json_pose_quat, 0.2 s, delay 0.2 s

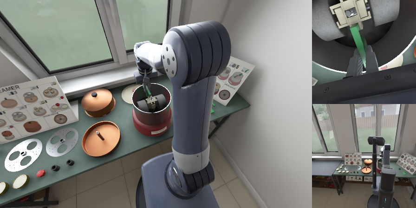R 494 68 221, -1 0 -100, -15 99 0, 9. Base. Camera 13 136 719, 59 -15 -79, -24 -97 0
{"arm": {"position": [0.494, 0.068, 0.221], "rotation": [0.004, 0.073, -0.997, -0.002], "gripper": 0.009}, "base": [0.000, 0.000, 0.000]}

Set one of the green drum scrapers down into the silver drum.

{"arm": {"position": [0.494, 0.069, 0.205], "rotation": [0.003, 0.074, -0.997, -0.001], "gripper": 0.000}}
